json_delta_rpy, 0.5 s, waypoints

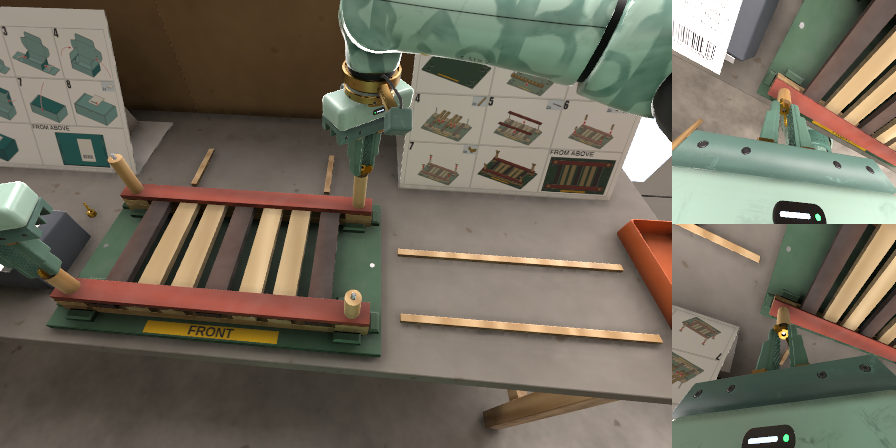R 546 -1 967, 2 2 -100, -58 82 0, 13. L 346 409 938, -1 1 -100, 32 -95 -1, 13. Base. Head 5 52. Camera 171 7 1295, 61 5 -79, 9 -100 0

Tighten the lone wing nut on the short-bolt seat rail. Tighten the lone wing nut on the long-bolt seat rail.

{"right": {"position": {"x": -1.1, "y": 0.0, "z": -0.6}, "rotation": {"roll": 0.0, "pitch": 0.4, "yaw": -6.7}, "grip": 0.46}, "left": {"position": {"x": -0.3, "y": 0.0, "z": 0.1}, "rotation": {"roll": -0.4, "pitch": -0.1, "yaw": -7.0}, "grip": 0.48}, "base": {"forward": -0.1, "left": -0.1, "turn_left": 0.0}}
